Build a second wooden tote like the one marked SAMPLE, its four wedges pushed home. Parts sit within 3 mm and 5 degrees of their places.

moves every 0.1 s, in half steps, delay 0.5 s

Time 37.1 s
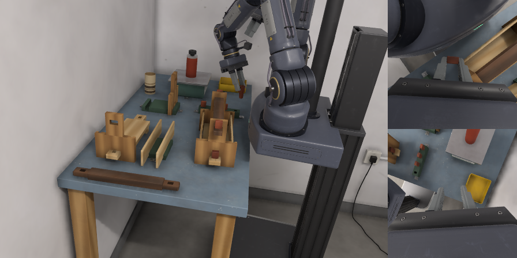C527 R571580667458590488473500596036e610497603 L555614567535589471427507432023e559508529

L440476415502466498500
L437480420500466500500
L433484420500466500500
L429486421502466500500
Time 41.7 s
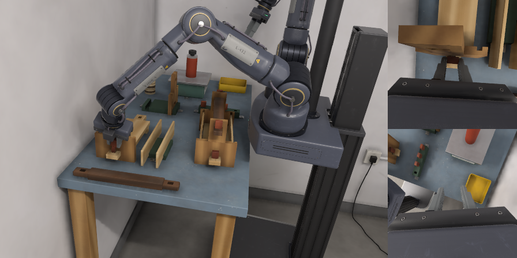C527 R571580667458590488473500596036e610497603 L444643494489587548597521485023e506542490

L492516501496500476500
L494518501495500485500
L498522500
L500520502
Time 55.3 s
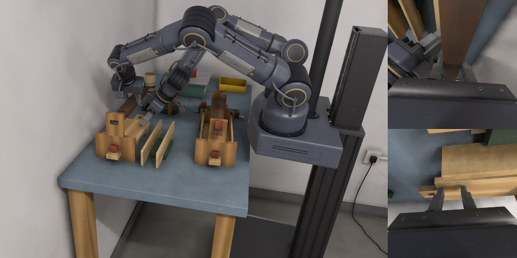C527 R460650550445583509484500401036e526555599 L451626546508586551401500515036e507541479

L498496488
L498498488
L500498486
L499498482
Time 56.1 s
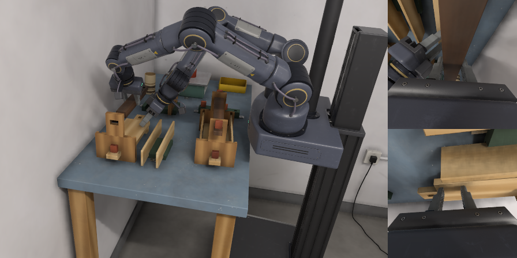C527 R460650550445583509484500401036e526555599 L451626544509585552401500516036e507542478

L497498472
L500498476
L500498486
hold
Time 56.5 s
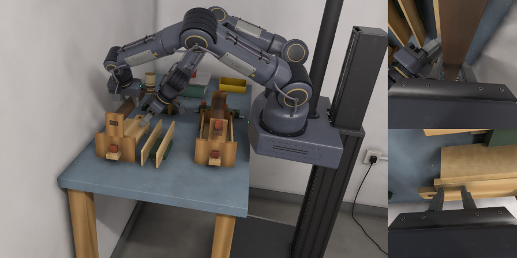C527 R460650550445583509484500401036e526555599 L450626540509585552401500516036e508542475

hold
hold
hold
hold
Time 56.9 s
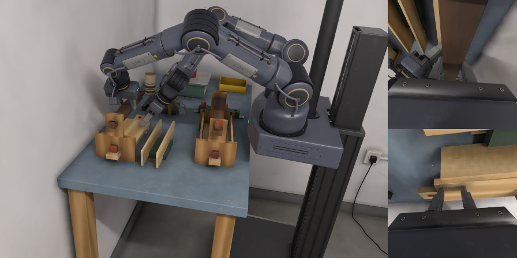C527 R460650550445583509484500401036e526555599 L449626532508585552401500516036e509542472

L503498504
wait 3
R508488501
R513472502500498500500
R513460504505494503500
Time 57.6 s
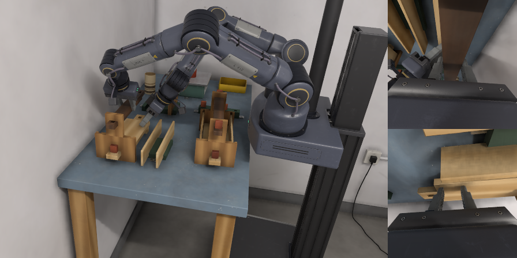C527 R460650550445583509484500401036e526555599 L449626532508585552401500516036e509542472

R514460510511490504500
R514462522515482504500
R516462536518476501500
R521458551520472499500
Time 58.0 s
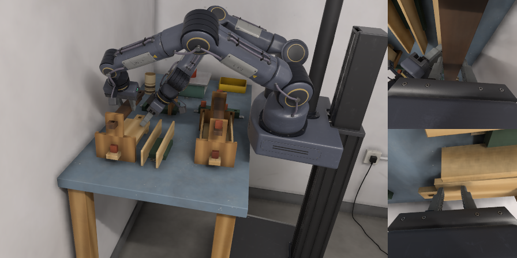C527 R460650550445583509484500401036e526555599 L449626532508585551401500516036e509542472

R523450563520470497500
R525444575517470495500
R526442581515470495500
R527442583513472494500e561454571
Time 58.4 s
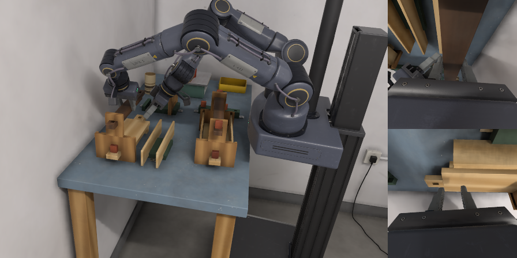C527 R463641553442581510495508400036e529547601 L449626532509585552401500516036e509542472

R527442583513474492500e565460570
R527446583511474492500
R525448583509474492500
R524452581509474492500
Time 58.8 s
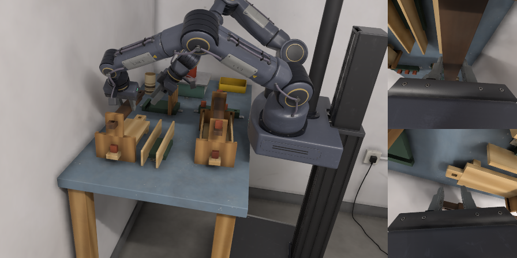C527 R467631565442581508515521403036e537536611 L449626532509585552401500516036e509542472

R524458577507474493500
R526460577507474493500
R525466573507474491500
R523472571505472491500e546516553
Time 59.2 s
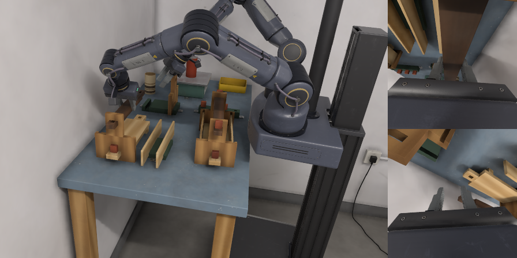C527 R473618585445584503538528412036e552526626 L449626532509585552401500516036e509542472

R522480569503472491500e540524552
R522488567502472489500
R521498559502470489500
R519508551500470490500
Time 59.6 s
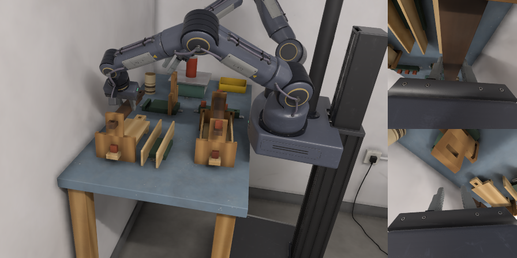C527 R478609600449586498553530421036e567522637 L449626532509585552401500516036e509542472

R520518545498470490500
R517526538498470488500
R515536530496468489500
R514544520494468489500
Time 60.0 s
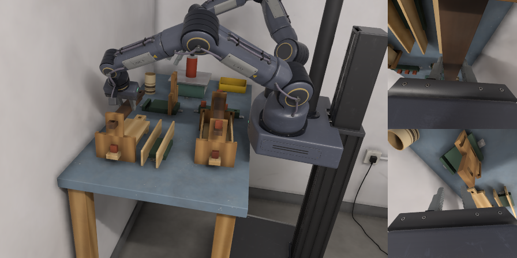C527 R483605617458590490572526436036e577525647 L449626532509585552401500516036e509542472

R513552514492470489500
R511558504492470489500
R510562496490472488500e467570518
R506562489488478488500
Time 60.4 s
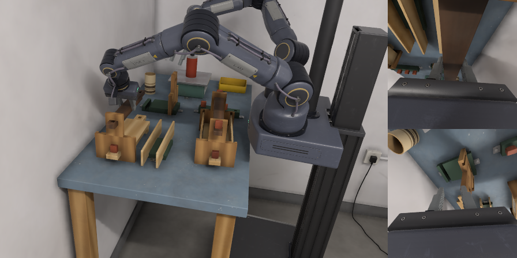C527 R486609626469593480586519453036e579533655 L449626532509585552401500516036e509542472

R505562483490484488500
R502556477493490493500
R500552476497494496500
R498550478
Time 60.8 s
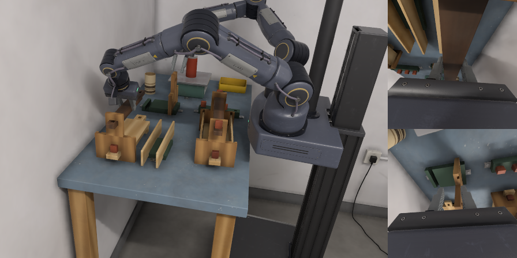C527 R488621628483593468596509474036e574545660 L449626532509585552401500516036e509542472

R499546480500500500500
R501536482
R502524487
R501512492
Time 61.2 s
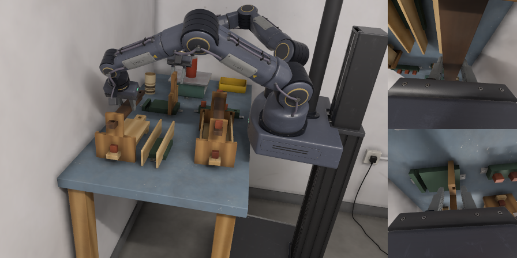C527 R489633625493592460599500484036e568558662 L449626532509585552401500516036e509542472

hold
hold
hold
hold
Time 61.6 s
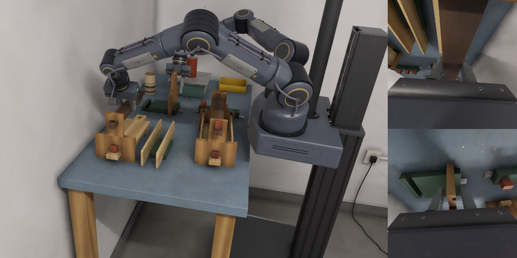C527 R488644621494591460599499485036e564563661 L449626532509585552401500516036e509542472

hold
R500496502
hold
R502498500
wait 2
R502498500500500500464
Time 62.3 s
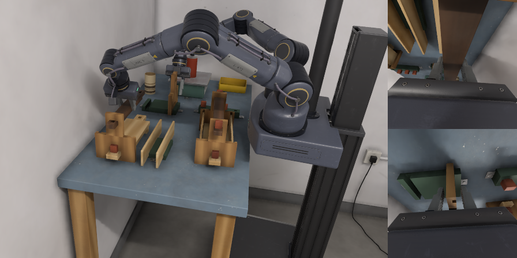C527 R488645620494592460599500485036e563564661 L449626532509585552401500516036e509542472

hold
hold
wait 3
R504496499
R502480500
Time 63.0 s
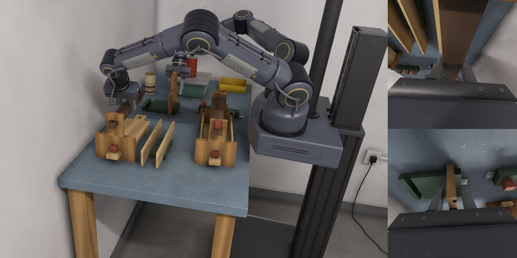C527 R488645621494591460599500485036e563564661 L449626532509585552401500516036e509542472

R502462498500502500500e504488499
R501458494500508500500
R499464492500518500500
R494470487498528500500
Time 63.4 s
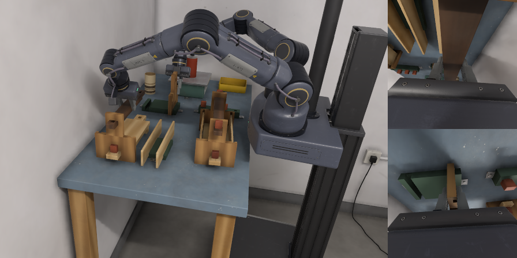C527 R488645621494591460599500484016e563564661 L449626532509585552401500516036e509542472

R489478482498534500500
R487482474498538500500
R486486468500538500500
R484490464500540502500
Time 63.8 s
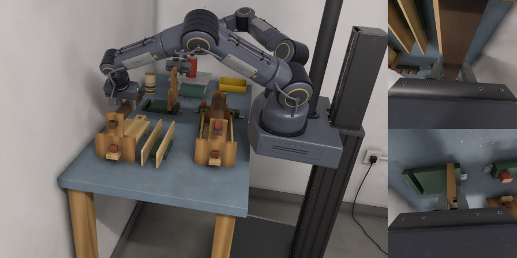C527 R488639620493592461598500482016e565561661 L449626532509585552401500516036e509542472

R481492463500538502500
R481492459500540500500
R480494457498538500500e471472464
R480496453498540500500e468472459
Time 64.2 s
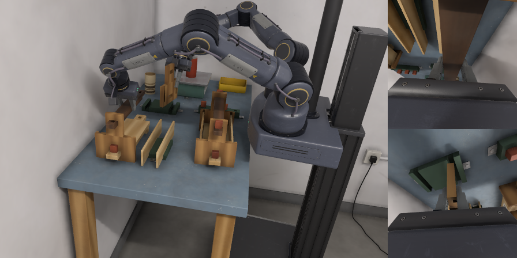C527 R485634617484592463591499459016e566554660 L449626532509585552401500516036e509542472

R480498453500540500500e463470450
R480498453500540500500
R480500453500540500500
R480502453500540500500
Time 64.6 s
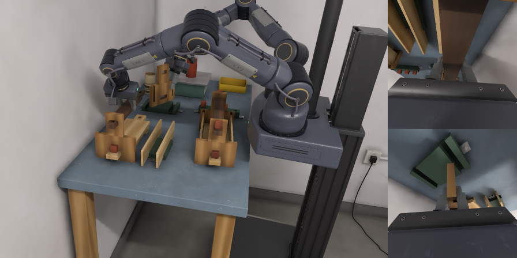C527 R481633607473592471573500431016e562546653 L449626532509585552401500516036e509542472

R480502457500538502500
R483504460498538502500
R485506458498540500500
R485506462500540500500
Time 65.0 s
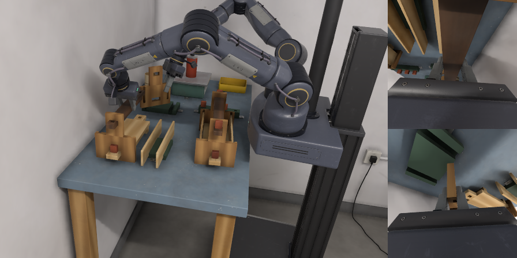C527 R476633597465592480549500413016e555538643 L449626532509585552401500516036e509542472

R488508466500540502500
R491510469500540502500e474500431
R493516471500536500500
R494526475500524500500
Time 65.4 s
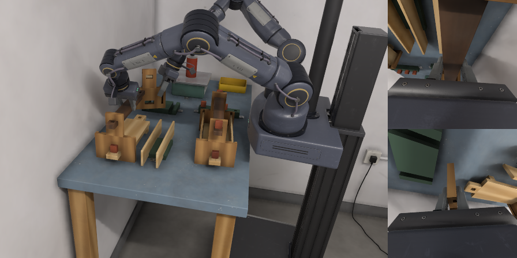C527 R471635588461592491522500402016e548532627 L449626532509585552401500516036e509542472

R497536474498512502500
R499532480
R501524484
R501512494500500500500
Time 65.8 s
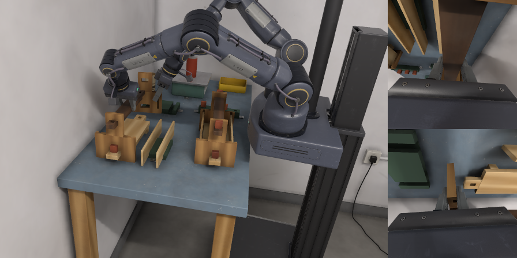C527 R468637581460592501497500400016e541530611 L449626532509585552401500516036e509542472

hold
hold
hold
R502498498502502502500 L502496500
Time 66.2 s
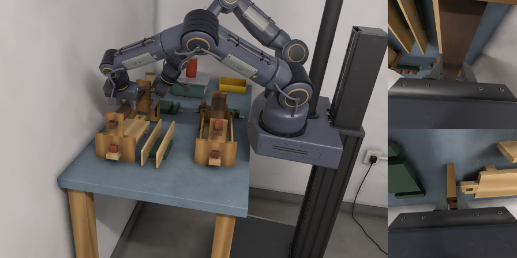C527 R467644575460591506485500401016e537534602 L449626532509585552401500516036e509542472

R499498494503502504500 L502494500
R498498488 L504494499502500502500
R500498488
R502498486
R502498486
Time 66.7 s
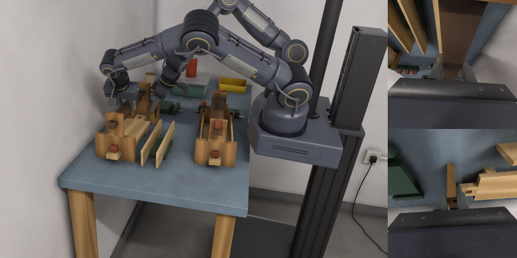C527 R467646575461592506485500401016e536535601 L449626532509585552401500516036e509542472

hold
hold
hold
hold
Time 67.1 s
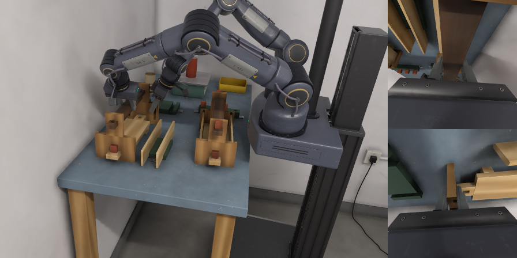C527 R466646573459591507484501401016e535535598 L449626531508585553401500516036e509542471

L502498502
hold
hold
hold
R500498488
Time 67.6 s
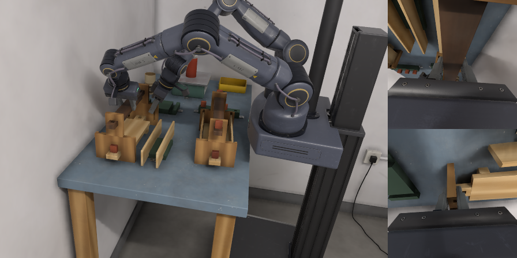C527 R466646571460591507484501401016e535535597 L449626531508585553401500516036e509542471

R497498472
R496498464498498500500
R496498464
R499498470
R498498476
R500498488
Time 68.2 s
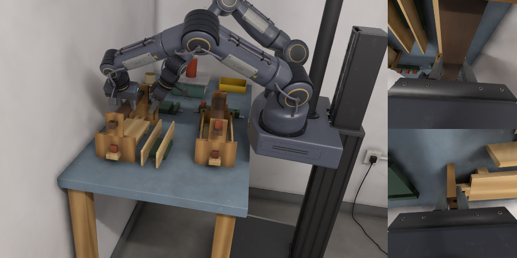C527 R466646570460591507484500401016e535536596 L449626532508585553401500516036e509542471

hold
L502496502
hold
R502498502500500500520 L502498502500500500512
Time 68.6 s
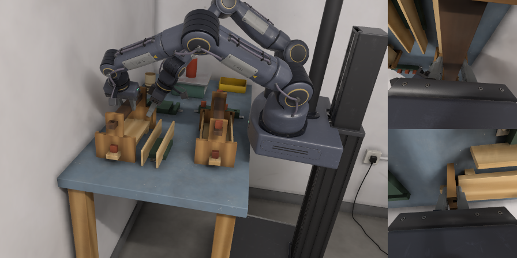C527 R464646562460591506484500401016e533537592 L449626532508585553401500516036e509542471

hold
hold
hold
hold
hold
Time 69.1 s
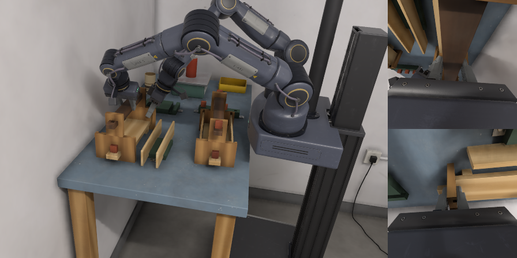C527 R464646561460591506484500401016e533538591 L449626532508585553401500516036e509542471

R504496501 L502496500
R510480500 L500480490
R518462499 L500464480498500500500
R526448497e521466515 L505452471492500501500
R530442497500502500500e525464516 L513450469486500502500
R527452503497510505500 L528458473480500503500
